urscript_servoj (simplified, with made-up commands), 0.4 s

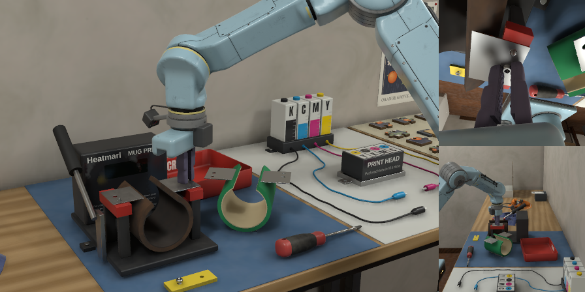R joints -9 35 43 94 -47 72 -172, 476 322 126, 0 0 -100, 52 -85 0, 10. Torso joints 417. Camera -409 760 497, 83 -47 -31, -49 -87 0
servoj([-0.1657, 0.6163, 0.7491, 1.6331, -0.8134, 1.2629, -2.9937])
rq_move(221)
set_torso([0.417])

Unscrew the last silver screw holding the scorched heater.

servoj([-0.1732, 0.6103, 0.7326, 1.6269, -0.8033, 1.2740, -2.9434])
rq_move(168)
